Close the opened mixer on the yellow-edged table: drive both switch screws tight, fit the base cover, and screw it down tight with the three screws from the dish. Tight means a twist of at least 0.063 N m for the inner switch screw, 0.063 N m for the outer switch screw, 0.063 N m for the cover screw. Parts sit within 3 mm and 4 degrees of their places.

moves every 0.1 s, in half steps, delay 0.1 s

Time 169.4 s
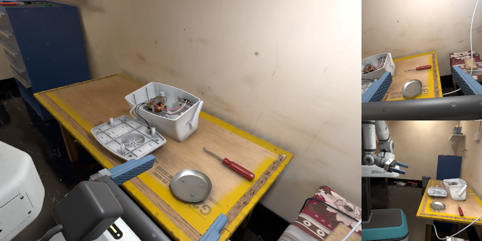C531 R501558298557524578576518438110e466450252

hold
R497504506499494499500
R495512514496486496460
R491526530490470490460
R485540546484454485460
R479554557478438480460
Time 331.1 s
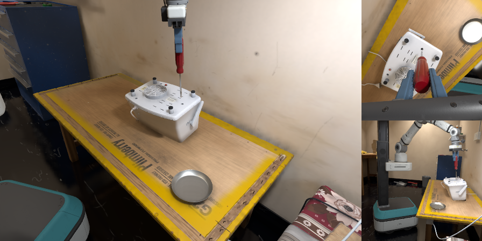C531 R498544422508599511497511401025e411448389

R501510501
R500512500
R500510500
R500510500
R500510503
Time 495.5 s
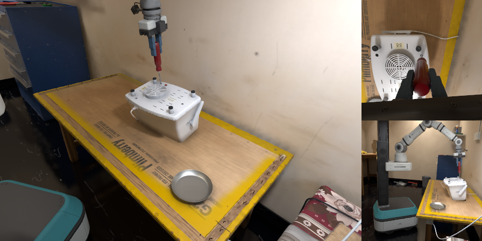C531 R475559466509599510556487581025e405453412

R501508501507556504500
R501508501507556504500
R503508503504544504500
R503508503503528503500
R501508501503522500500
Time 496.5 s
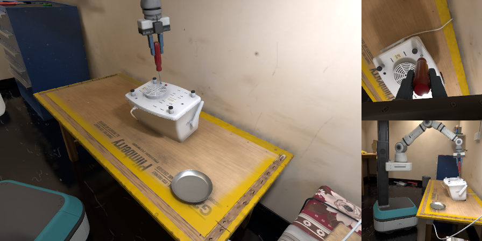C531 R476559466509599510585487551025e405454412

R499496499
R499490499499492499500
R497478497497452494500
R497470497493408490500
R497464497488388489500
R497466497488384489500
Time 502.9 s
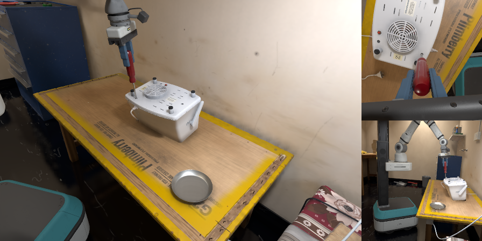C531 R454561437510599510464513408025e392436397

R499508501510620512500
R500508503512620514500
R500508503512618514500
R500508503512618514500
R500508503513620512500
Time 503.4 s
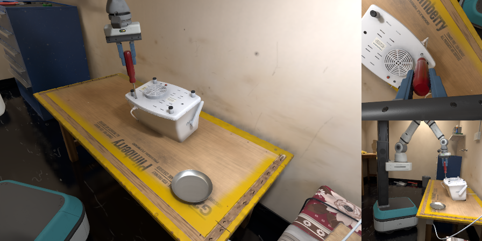C531 R454561437508599509401509491025e393437397

R500508503513620512500
R501508501513610512500
R500508503509570508500
R500508503504528504500
R500508503
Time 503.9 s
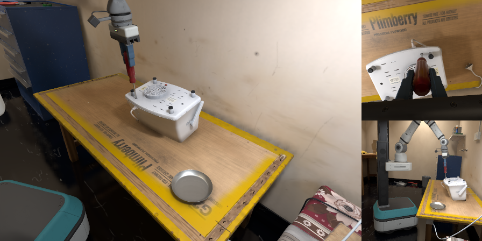C531 R454561437507599510434497575025e393437397

hold
R499508501503508500500
R500508500507548504500
R500508500510592510500
R501508501512616514500
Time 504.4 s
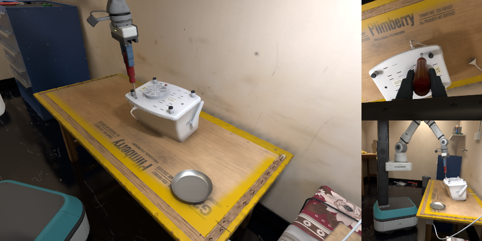C531 R454561437507599510447495585025e393437397

R500508503512620514500
R500508503513620512500
R501508501513620512500
R501508501512620514500
R500508503512620514500
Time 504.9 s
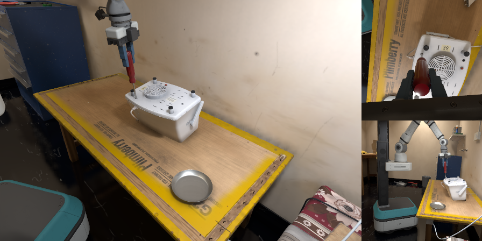C531 R454561436507599512550486586025e393436396

R500508503512622511500
R500508503512622511500
R501508501512620511500
R501508501512620511500
R501508501512620511500
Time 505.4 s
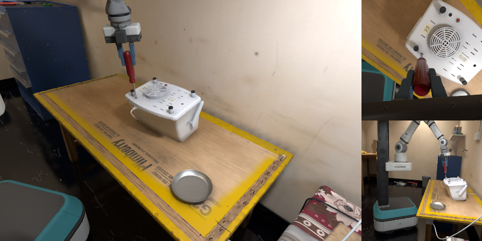C531 R454561437509599512599492493025e392436396

R501508501512612511500
R501504501507572507500
R500500500501520501500
R500498500497458494500
R500498500493412490500
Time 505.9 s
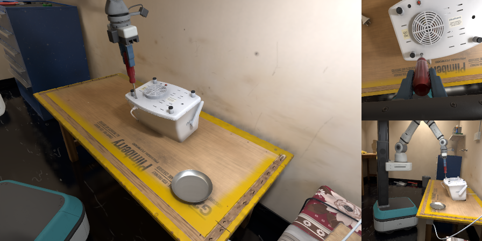C531 R454561437510599511570501428025e392436396

R500498500490390488500
R500500500490386488500
R500498500490384488500
R500498500490384488500
R500500500490384488500
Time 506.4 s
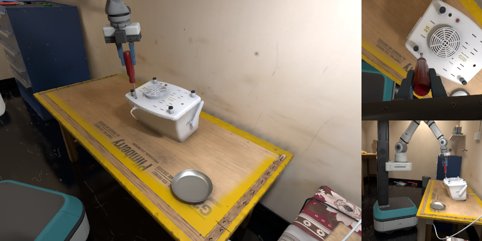C531 R454561437509599512598489515025e392436396

R500500500490386488500
R500500500490386488500
R500500500490384488500
R500500500490384488500
R500500500490384488500
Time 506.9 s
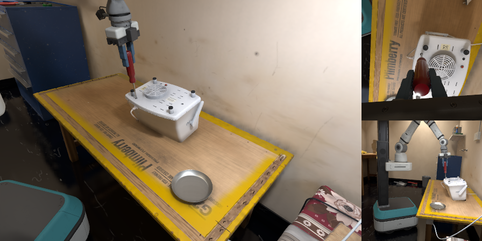C531 R454561437507599512533487593025e393436396

R500500500490384488500
R500500500490384488500
R500500500490384488500
R500498500490384488500
R500498500490384488500
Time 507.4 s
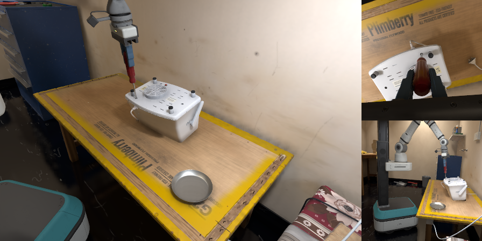C531 R454561437507599510433497574025e393437397

R500500500490384488500
R501500499490384488500
R500500500490386488500
R500498500490386488500
R500498500490384488500
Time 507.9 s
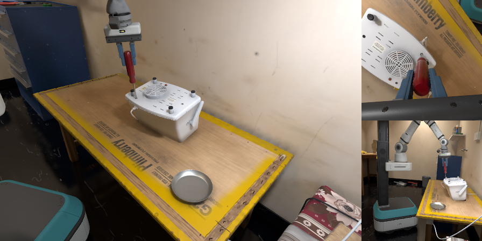C531 R454561437508599509403510477025e393436397

R500500500490384488500
R500500500490384488500
R500498500491384486500
R500498500491390486500
R500498500493414490500
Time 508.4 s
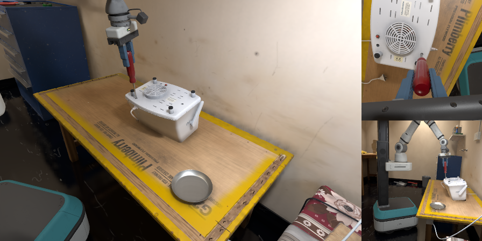C531 R454561437510599510476512404025e392436397

R500500500495444493500
R500504500498472496500
R501508501
R501508501500498500500
R501508501
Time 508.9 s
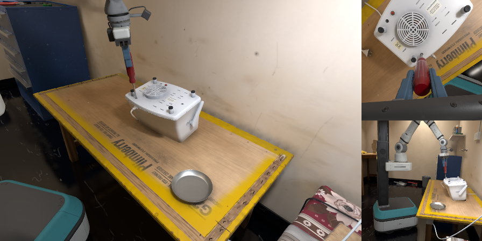C531 R454562437510599511522508403025e392436397

hold
hold
R501508501504550504500
R500508500510598510500
R500508500510618512500
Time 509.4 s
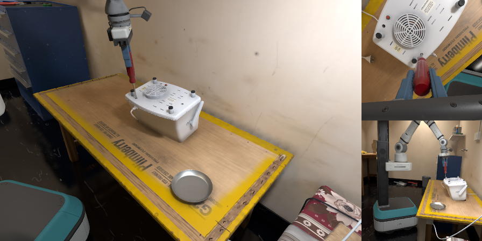C531 R454561437510599510499510401025e392436397

R500508500512622514500
R501508501512622514500
R500508500512622514500
R500508500512622514500
R500508500512622514500
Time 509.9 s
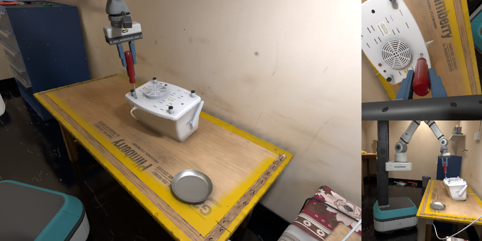C531 R454562436509599509411512457025e393436397

R500508503512622514500
R500508503512622514500
R500508503512620514500
R501508501512620514500
R501508501513622512500
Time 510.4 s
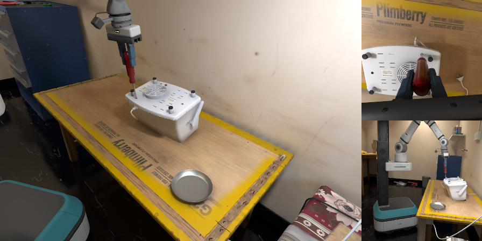C531 R454562436507599510420500560025e393437397

R499508501513622512500
R500508503513622512500
R500508503512622514500
R501508501512622514500
R501508501513622512500
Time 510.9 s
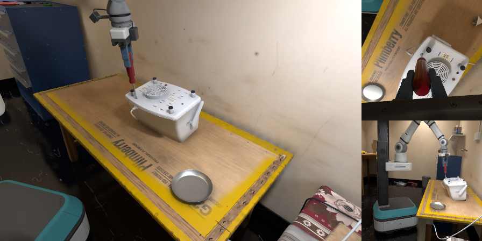C531 R454562436507599511518488598025e393437396

R500508503512622511500
R500508503510622512500
R501508501510622512500
R501508501513622512500
R501508501512622511500
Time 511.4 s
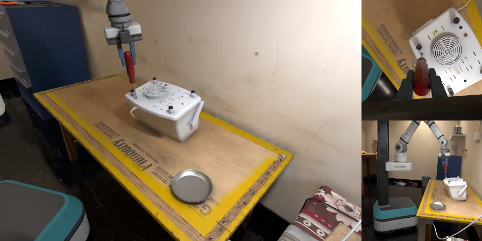C531 R454562436508599512596489526025e393436396

R501508501512622511500
R501508501510622512500
R501508501512614511500
R500504500507572507500
R500500500501520501500
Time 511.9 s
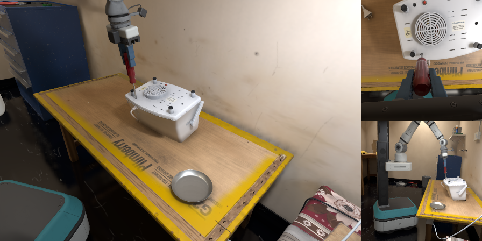C531 R454562436510599512572501430025e393436396

R500498500497460494500
R500498500491412489500
R500498500490390488500
R500500500490386488500
R500500500490384488500
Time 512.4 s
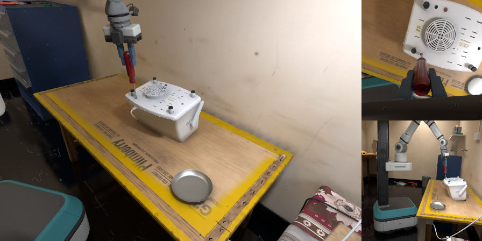C531 R454562436509599512598493483025e392436396

R500500500490384488500
R500500500490384488500
R500500500490384488500
R500498500490384488500
R500498500490386488500
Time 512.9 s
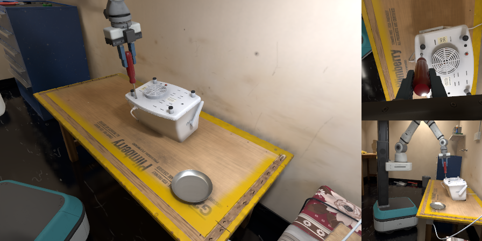C531 R454562436508599512561486578025e393436396

R500500500490386488500
R500500500490384488500
R500500500490384488500
R500500500490384488500
R500500500490384488500
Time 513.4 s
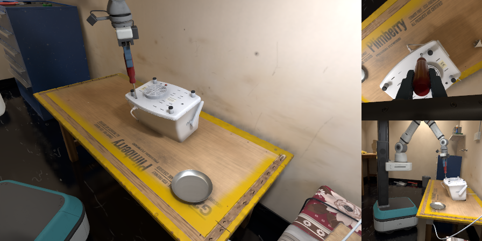C531 R454562436507599511460493591025e393437396

R500498500490384488500
R500498500490384488500
R500500500490384488500
R500500500490384488500
R500500500491384486500
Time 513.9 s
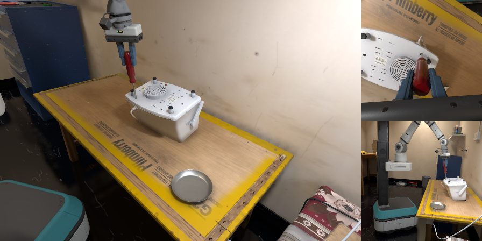C531 R454562437508599509401507508025e393437397

R499498499490386488500
R500498500490386488500
R500500500490384488500
R500500500491384486500
R500500500491384486500
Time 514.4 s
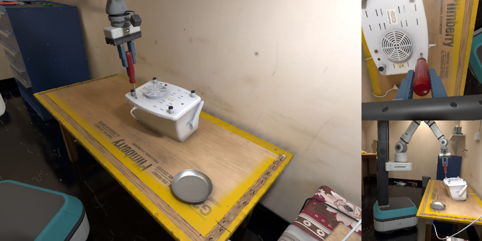C531 R454562437509599509446513417025e392436397

R500498500490390488500
R500498500493414490500
R500500500495444493500
R500504500497472497500
R501508501499490499500
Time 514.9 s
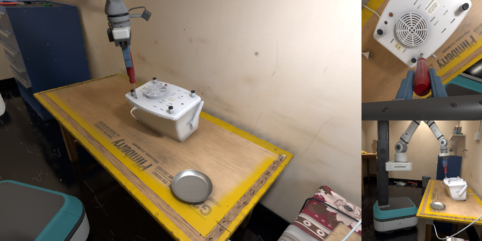C531 R454562437510599511520509402025e392436397

hold
R500508500
hold
hold
R501508501506550505500
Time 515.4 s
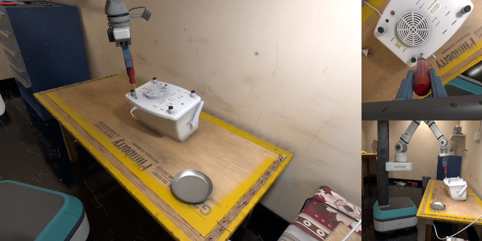C531 R454562437510599511522508403025e392436397

R501508501509598511500
R501508501510618512500
R500508500510620512500
R500508500512622514500
R500508500512622514500
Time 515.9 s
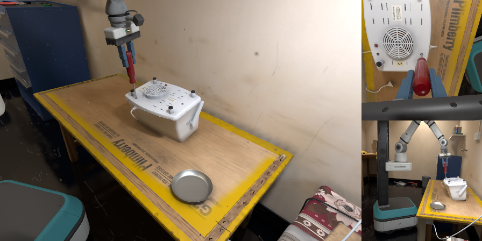C531 R454562437510599510439513422025e393436397

R500508500512622514500
R500508500512622514500
R501508501512622514500
R500508503512622514500
R500508503512622514500
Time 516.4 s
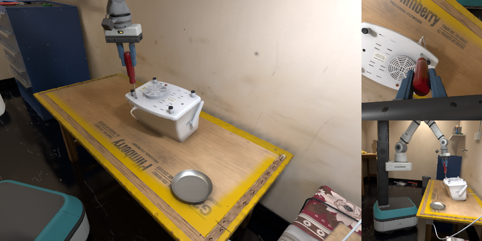C531 R454562436508599509402506521025e393437397

R499508501512622514500
R501508501512622514500
R501508501512622514500
R501508501512622514500
R499508501512622511500
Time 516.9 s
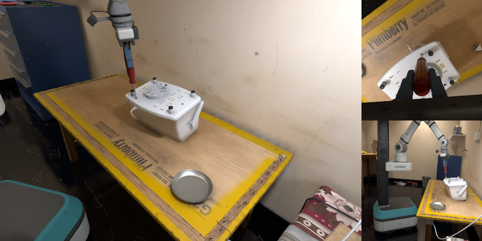C531 R454562436507599511475491596025e394437397

R499508501512622511500
R501508501512622514500
R501508501512622514500
R500508503510622512500
R500508503512622511500
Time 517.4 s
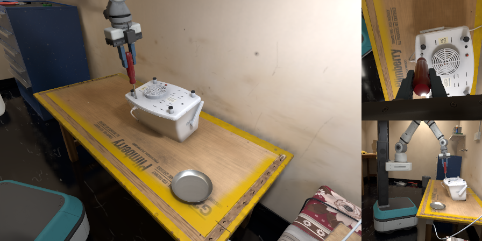C531 R454562436507599512575486565025e393437396

R501508501512622511500
R501508501513622512500
R501508501510622512500
R501508501510622512500
R501508501512614511500
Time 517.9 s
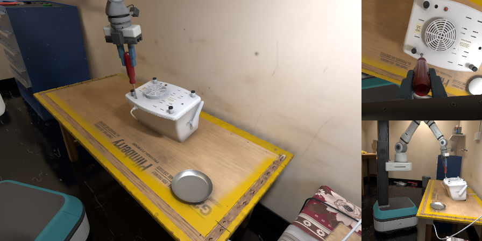C531 R454562437509599512592496461025e393436396

R500504500507572507500
R500500500501520501500
R500498500497460494500
R500498500493412490500
R500498500490390488500
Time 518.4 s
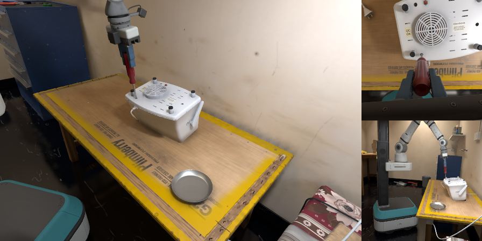C531 R454562436510599512583499444025e392436396

R500500500490386488500
R500500500490384488500
R500500500490384488500
R500500500490384488500
R500498500490384488500
